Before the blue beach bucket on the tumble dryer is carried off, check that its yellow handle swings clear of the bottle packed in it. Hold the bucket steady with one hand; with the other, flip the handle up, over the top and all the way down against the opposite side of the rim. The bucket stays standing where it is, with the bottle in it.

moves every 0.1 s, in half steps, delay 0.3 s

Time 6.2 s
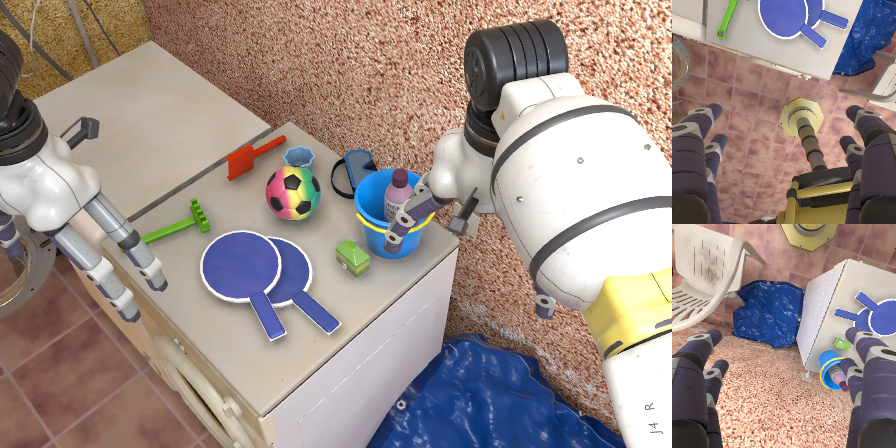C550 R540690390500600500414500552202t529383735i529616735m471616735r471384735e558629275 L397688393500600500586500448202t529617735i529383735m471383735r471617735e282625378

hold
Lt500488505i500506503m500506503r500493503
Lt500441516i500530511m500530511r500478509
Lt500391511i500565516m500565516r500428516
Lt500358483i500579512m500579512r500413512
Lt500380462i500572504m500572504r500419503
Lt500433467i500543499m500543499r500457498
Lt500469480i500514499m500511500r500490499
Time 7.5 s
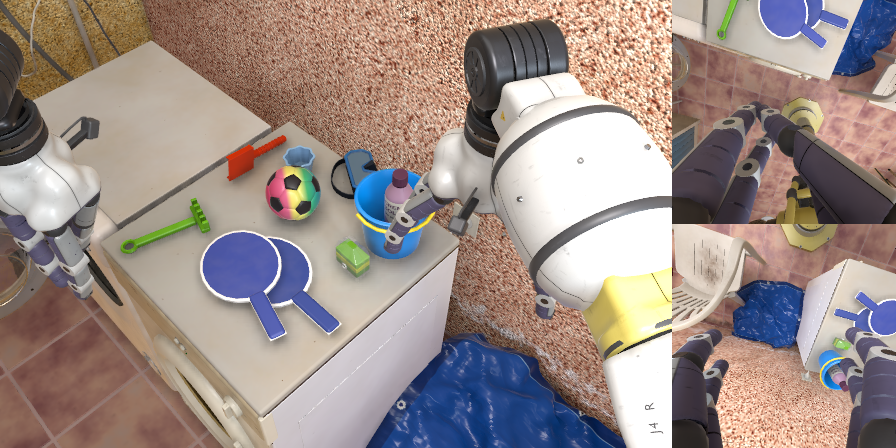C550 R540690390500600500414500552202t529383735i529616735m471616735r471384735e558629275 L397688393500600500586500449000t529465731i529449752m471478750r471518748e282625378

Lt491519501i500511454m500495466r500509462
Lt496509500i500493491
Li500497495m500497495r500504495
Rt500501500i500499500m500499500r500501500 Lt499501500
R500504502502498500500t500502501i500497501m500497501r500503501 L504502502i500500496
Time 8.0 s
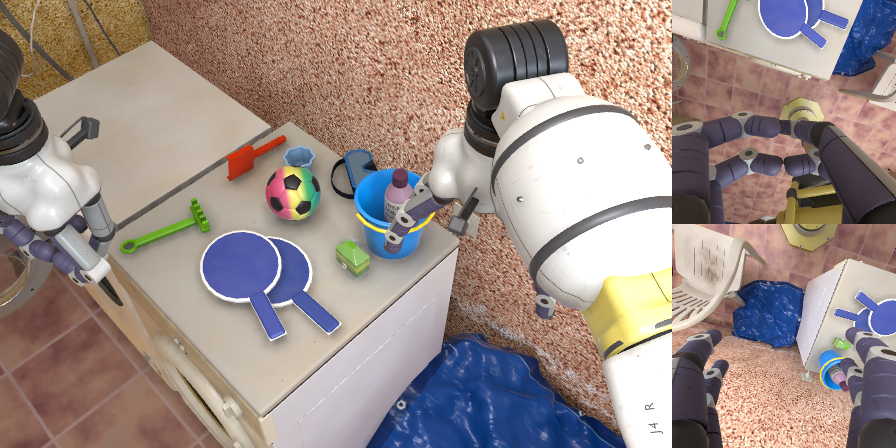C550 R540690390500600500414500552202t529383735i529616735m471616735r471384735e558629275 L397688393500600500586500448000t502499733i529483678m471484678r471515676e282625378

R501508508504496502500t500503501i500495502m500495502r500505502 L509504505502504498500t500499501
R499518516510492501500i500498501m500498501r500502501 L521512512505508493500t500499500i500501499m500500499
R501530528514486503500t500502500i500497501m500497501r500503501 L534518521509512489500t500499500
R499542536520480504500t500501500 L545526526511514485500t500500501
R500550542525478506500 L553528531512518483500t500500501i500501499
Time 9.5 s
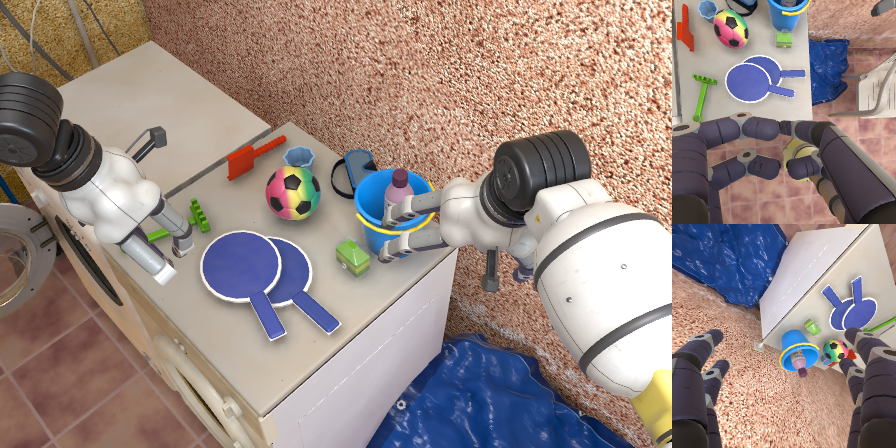C550 R539716415484590539402480504202t529385735i529615734m471615734r471385734e577651268 L427704411533593516561492421000t500500734i529482673m471482673r471518673e283639388

R502552546529476507500 L555532535514520477500e488546523
R504556548531476507500 L558534539514518477500e492548523
R504556548531478507500 L558534537514518479500
R502556548529478507500 L556534537514520479500
R501556550529476507500 L558532539516520476500
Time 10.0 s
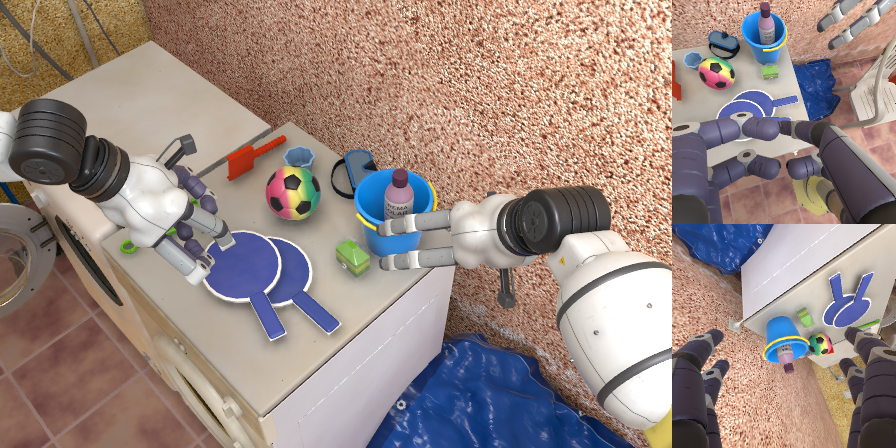C550 R539730428468578554405478476202t529385735i529615734m471615734r471385734e584667267 L443711420551584519544493411000t500500734i529482673m471482673r471518673e283650395

R505558552529476507500 L558534539514520477500
R507556550531478507500 L558532537514520477500
R505558550531478507500 L558534539514520477500
R503558552529478505500 L558534541514518477500
R503558552529478505500 L558534539514518477500e516574521
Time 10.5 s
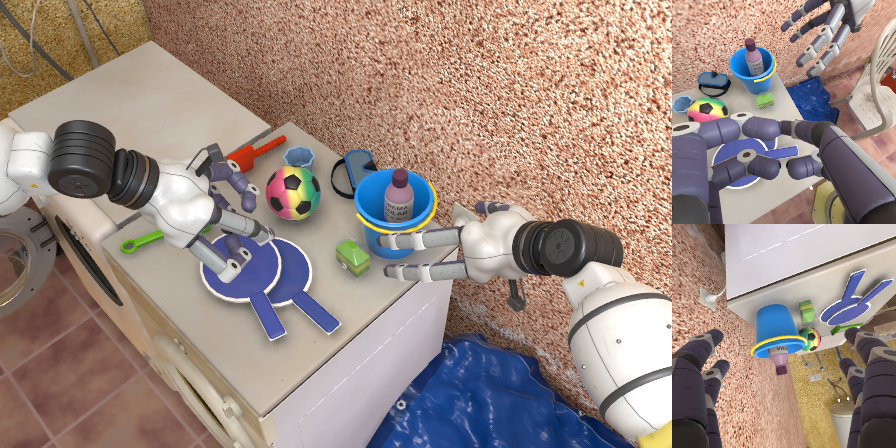C550 R538742440453564561414481453202t529385735i529615734m471615734r471385734e587687272 L458719429566573518529497404000t500500734i529482673m471482673r471518673e285665401

R503558552529478507500 L560534539514518477500e518578518
R503560554529480507500 L560534539514518477500
R501556552527482506500 L554534537514518479500
R498550546523482506500 L548530536512516481500
R499536536518488504500 L539522527508512483500
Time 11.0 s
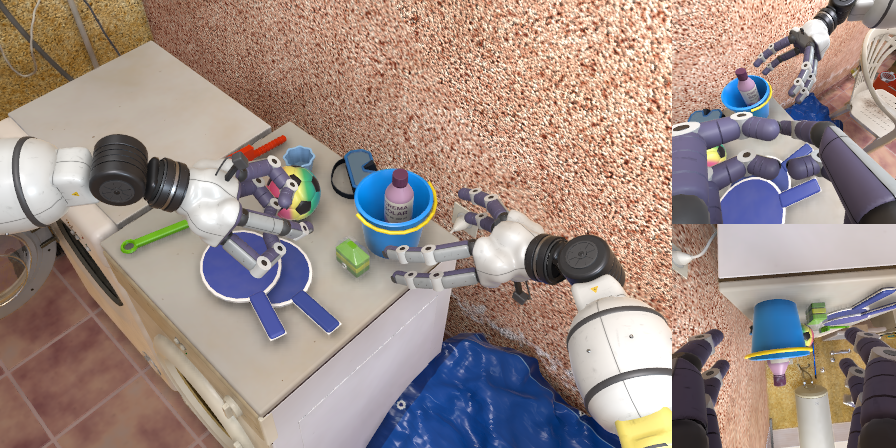C550 R538756455434544561430493429202t529385735i529615734m471615734r471385734e584710284 L475727439581558511509506401000t500500734i529482673m471482673r471518673e291684407

R500526524512494503500 L526514520507506487500
R499512512506498501500 L513506509
hold
R500500502
hold
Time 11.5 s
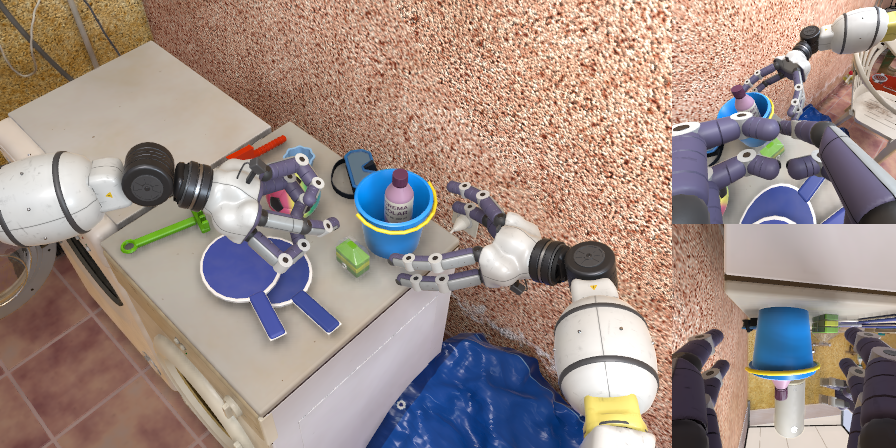C550 R538766463424532557441504419202t529385735i529615734m471615734r471385734e572726301 L486733445588547505498514401000t500500734i529482673m471482673r471518673e298703409

hold
hold
R492504505t500508500i500492500m500492500r500508500 L502508502
R485506511t500513500i500487500m500487500r500513500 L504516504
R474512521t500512500i500488500m500488500r500512500 L509532507
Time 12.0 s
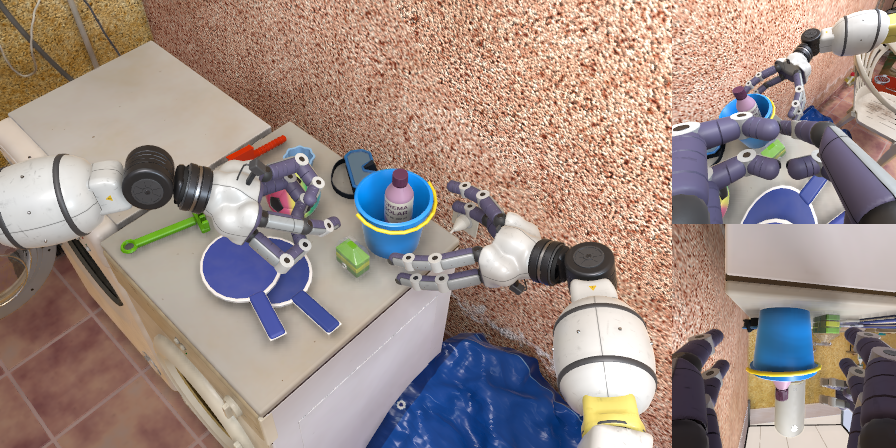C550 R538766464425532557440504420202t529385735i529615734m471615734r471385734e572727302 L486733446589546506499514401000t500500734i529482673m471482673r471518673e298704409

R468516525t500507500i500488500m500488500r500512500 L513544513500502498500
R468518525502502502500t500504500i500488500m500488500r500512500 L515552515
R468518525t500504500i500488500m500488500r500512500 L516554519
R474516521t500506500i500488500m500488500r500512500 L518552520
R478510518t500508500i500488500m500488500r500512500 L520550520502500498500e524528498
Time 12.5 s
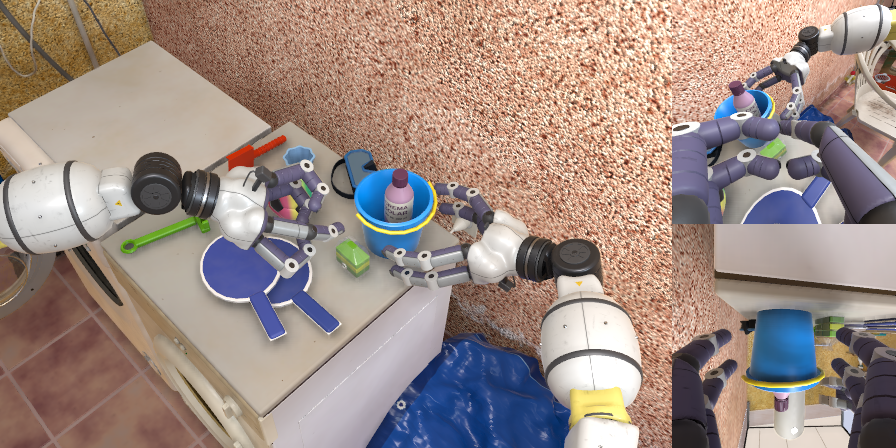C550 R534768467424532557441503420175t529399735i529600735m471600735r471400735e569728305 L488738447589546505498514401000t500500734i529482673m471482673r471518673e300708409

R485506511t500509500i500488500m500488500r500512500 L518548522e524524498
R493504507t500509500i500488500m500488500r500512500 L518538522e522526496
Rt500509500i500495500m500495500r500505500 L516532517
Rt500510500i500495500m500500501r500499500 L513524515
R500500500t500510500m500500501 L509516511
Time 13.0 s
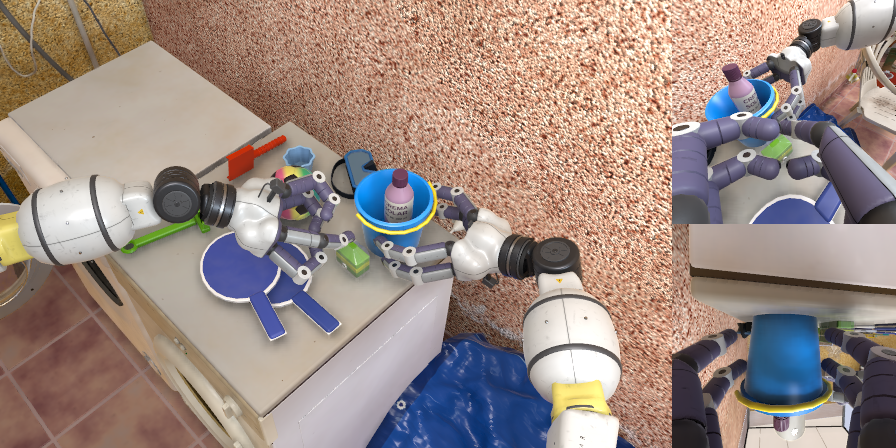C550 R527771473425531558440504420145t529410735i529581734m471581734r471419734e565731309 L492752452589545504497514401000t500500734i529482673m471482673r471518673e307718409

Rt500499500i500499500m500499500r500502500 L507508505
Rt500498500i500496500m500494500r500506500 L502504504
Rt500497500
Rt500502500i500495500m500493500r500508500
hold
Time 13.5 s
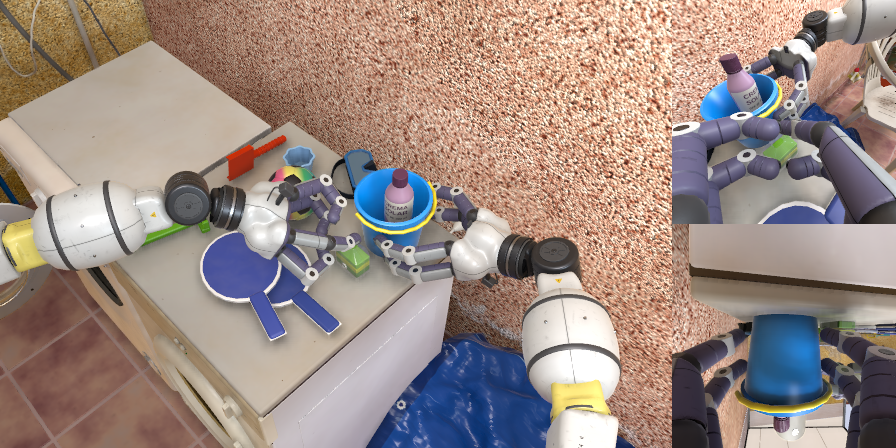C550 R527772473425531558440504420127t529421735i529573734m471579735r471421734e565731310 L496758456589545504497514401000t500500734i529482673m471482673r471518673e311723408

hold
hold
Ri500499500
hold
hold
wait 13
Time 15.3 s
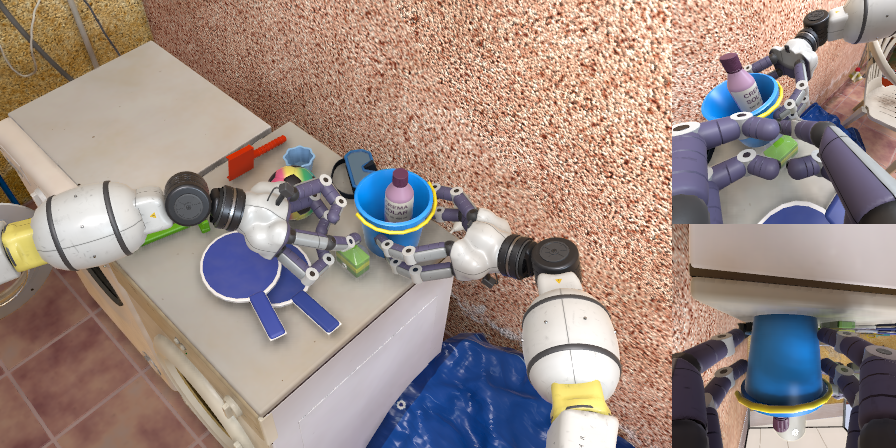C550 R527772473425531558440504420121t529421735i529568734m471577735r471423734e565731309 L496758456589545505498515401000t500500734i529482673m471482673r471518673e311723408

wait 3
L500500502
L502502504
L505504510
L507506515502502500500
L512506521
L516504523
L520500518500500500500
L517496508
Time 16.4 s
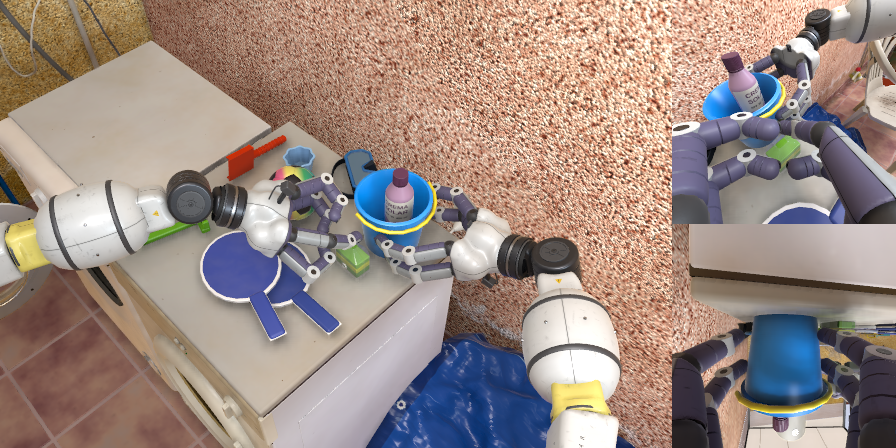C550 R527772473425531558440504420121t529421735i529568734m471577735r471423734e565731309 L496758458589545504497515401000t500500734i529482673m471482673r471518673e313724408

L516486499
L511478491
L509472487500500502500
L511464491
L512454495
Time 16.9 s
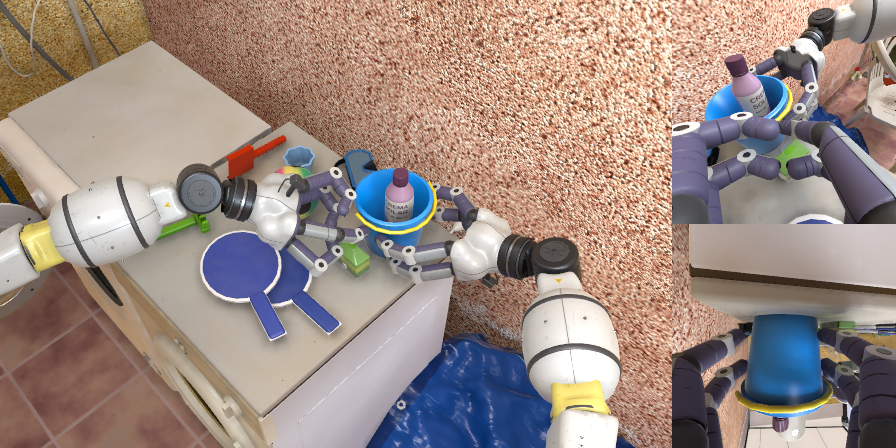C550 R527772473425531558440504420121t529421735i529568734m471577735r471423734e565731309 L501758461589545503496515401000t500500734i529482673m471482673r471518673e320725407

R500500500 L509448505
L504444518
L499444532
L494452541500502500500
L487464553
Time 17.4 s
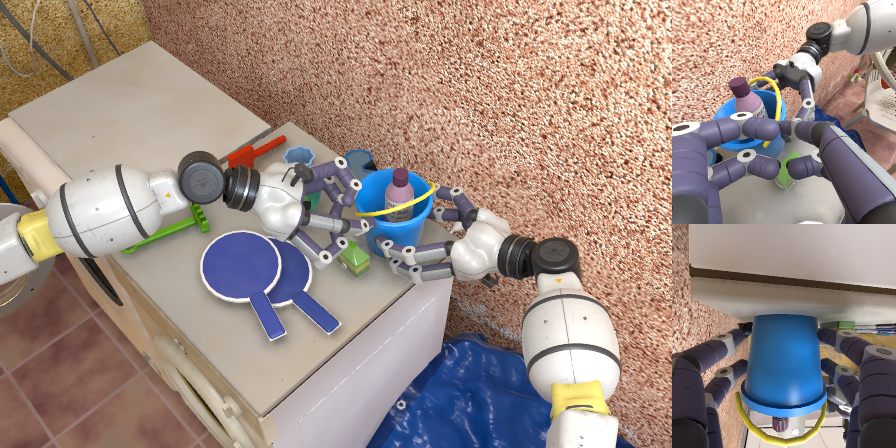C550 R527772473425531558440504420121t529421735i529568734m471577735r471423734e565731310 L503749459589546503496515401000t500500734i529482673m471482673r471518673e322719407

L485476560
L484492562
L484504564
L484518562
L485528558
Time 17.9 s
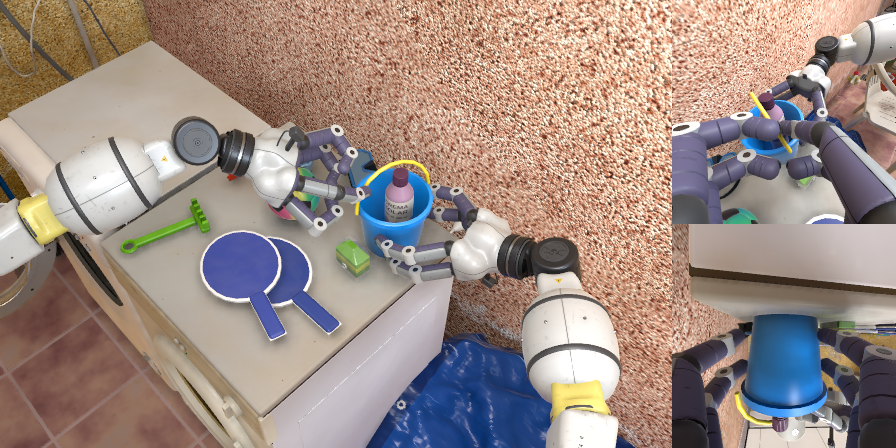C550 R527772473425531558440504420121t529422735i529568734m471577735r471423734e565731310 L501737471589546502494515401000t500500734i529482673m471482673r471518673e328714406

L490538547500498500500
L492542541
L497542530
L498538522
L499530512
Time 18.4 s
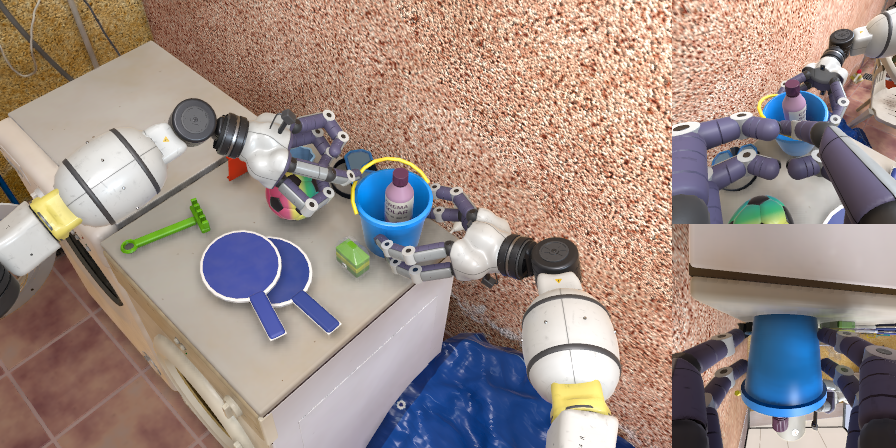C550 R527772473425531558440504420121t529422735i529568734m471577735r471423734e565731309 L497741485589545500493514401000t500500734i529482673m471482673r471518674e338716403

L501522508
L500512504
L500508502
hold
L500502502
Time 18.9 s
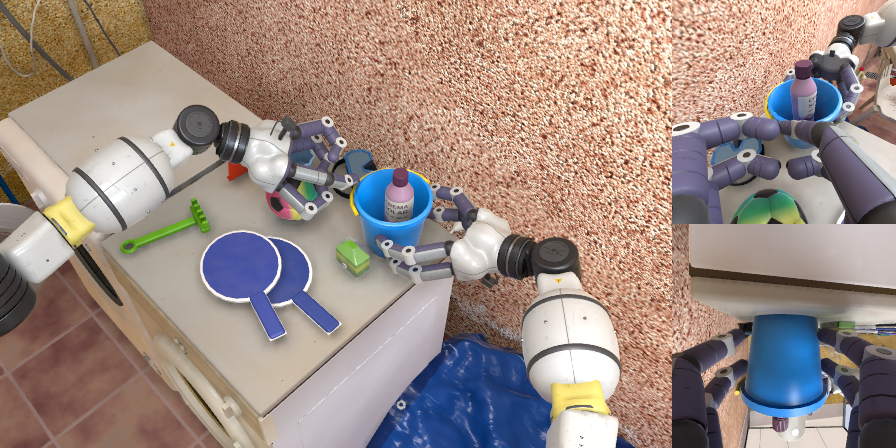C550 R527772473425531558440504420121t529422735i529568734m471577735r471423734e565731309 L496750491589545501494514401000t500500734i529482673m471482673r471518674e344719401

L496492502
L490482501
L482474504
L478468504
L480472506
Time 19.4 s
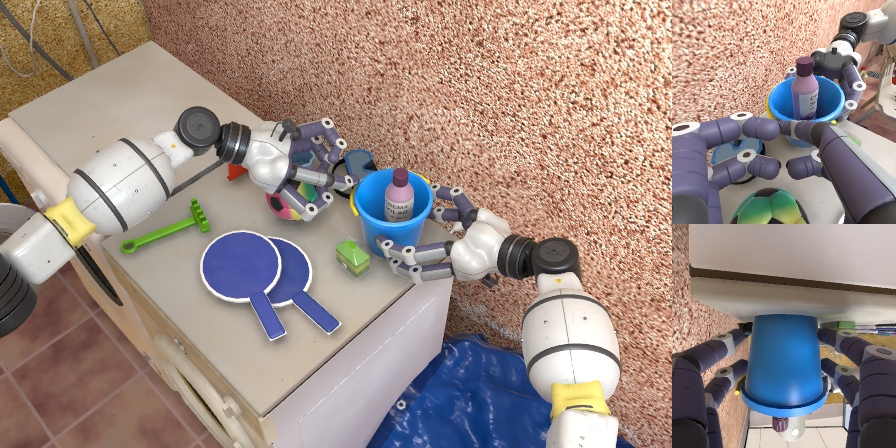C550 R527772473425531558440504420121t529422735i529568734m471577735r471423734e565731309 L496751491589546502494515401000t500500734i529482673m471482673r471518674e344719401

L488480501
L494492501
hold
hold
hold
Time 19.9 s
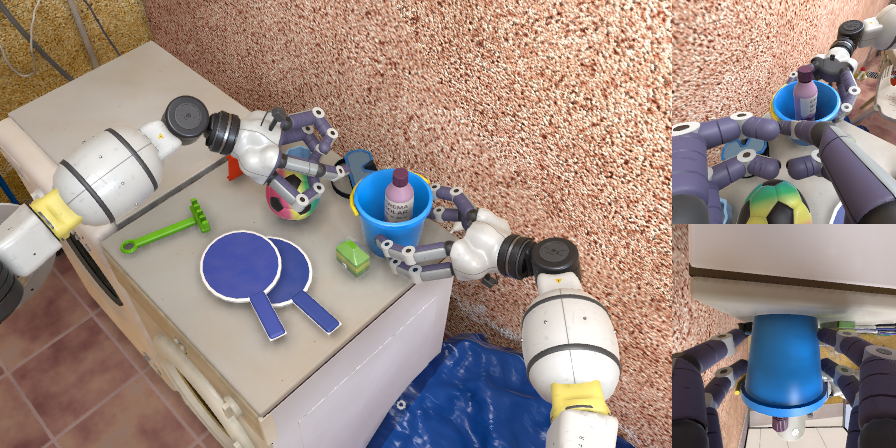C550 R527772473425531558440504420121t529422735i529568734m471577735r471423734e565731309 L492744492589546502495515401000t500500734i529482673m471482673r471518673e338717403

L502502500
hold
Rt500499500i500503500m500496500r500504501 L498498500
Rt500495500i500511501m500503500r500497501 L494492499
R502500498t500492500i500517500m500508500r500492500 L490484499
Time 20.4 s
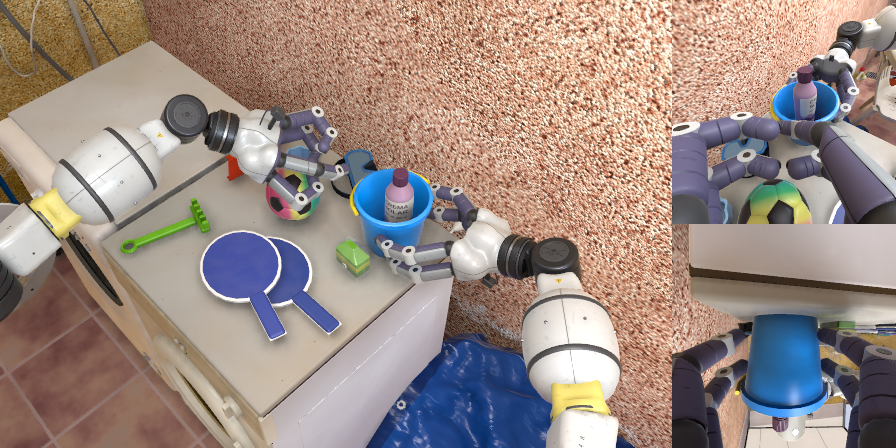C550 R527772473425531558440504420121t529422735i529568734m471577735r471423734e565731309 L491744492589546502494515401000t500500734i529482673m471482673r471518674e338716403

R506498495i500515500m500509500r500491500 L486478495
R513494489 L482472496
R521490484 L477468494
R530486477e518486480 L475464494
R536482473 L477464494
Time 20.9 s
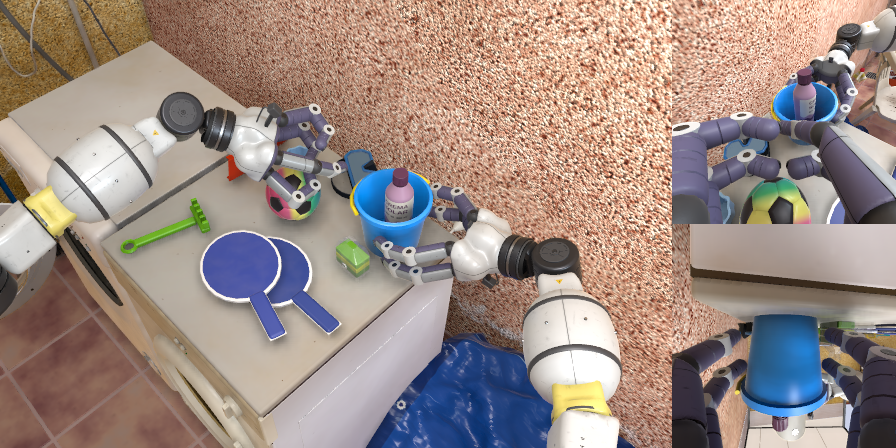C550 R527772473425531558440504420140t529415735i529581735m471582735r471418735e566731309 L490742492589546502495515401000t500500734i529482673m471482673r471518673e335716404

R541474468 L476464496
R543470466 L477464494e470482505
R541464468 L477466494e474480506
R537460470 L477468494e476486504
R532458475 L477468494e476488504
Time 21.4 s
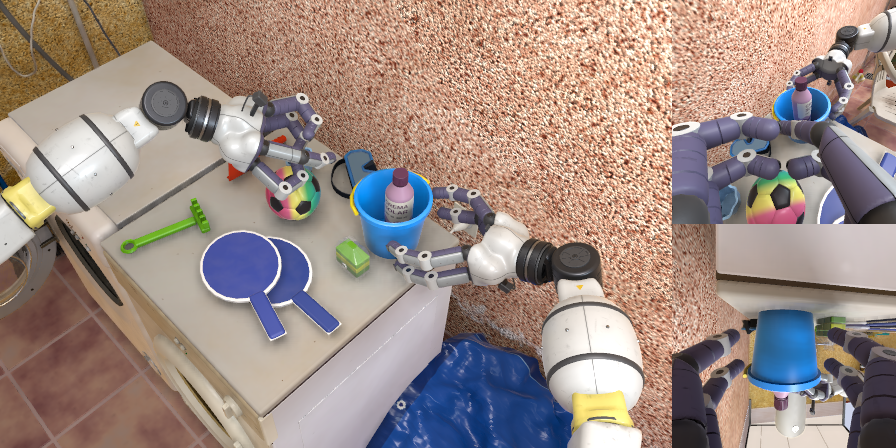C550 R535767466425531559439504421147t529414735i529586735m471586735r471413735e571728303 L484732490589546502495515401000t500500734i529482673m471482673r471518674e326713406

R526460479 L480470496e482486504
R519472486 L486478497e490488503
R513482491 L492490499e492492501
R506490497 L498494498e496498498
hold
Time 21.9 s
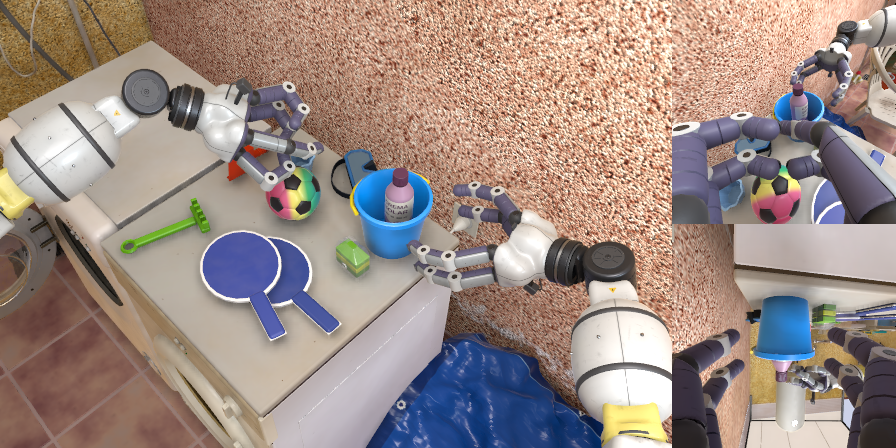C550 R544758459425531559439504421147t529414735i529586735m471587735r471413735e576723296 L478725489589546502495515401000t500500734i529482673m471482673r471518674e319709408

R500502500 L500502500
hold
hold
hold
hold
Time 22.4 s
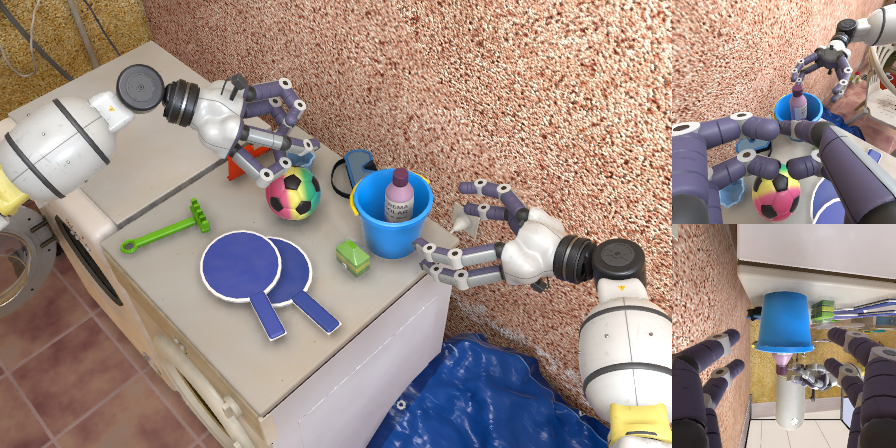C550 R546755458425531558440504420147t529414735i529586735m471587735r471413735e577722296 L477722489589546502495515401000t500500734i529482673m471482673r471518674e318708408

hold
hold
hold
hold
hold
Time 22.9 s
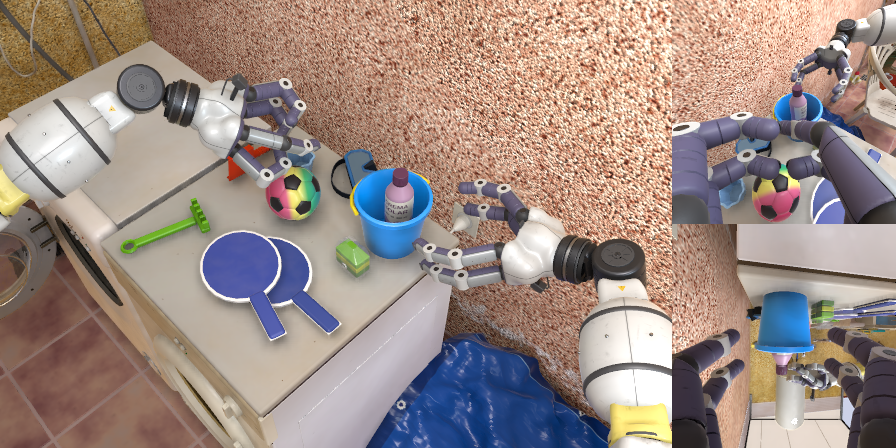C550 R546755458425531558440504420147t529414735i529586735m471587735r471413735e577722296 L477722489589546502494515401000t500500734i529482673m471482673r471518674e318708408

hold
hold
hold
hold
hold
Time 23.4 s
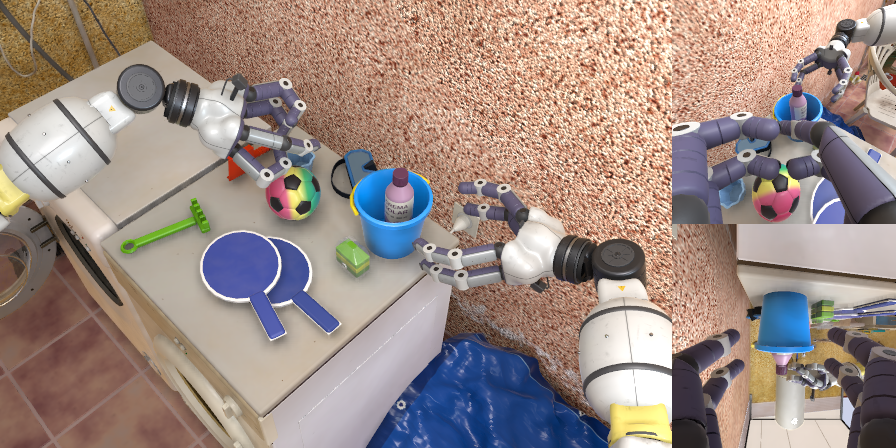C550 R546755458425531558440504420147t529414735i529586735m471587735r471413735e577722296 L477722488589546502494515401000t500500734i529482673m471482673r471518674e318708408

done
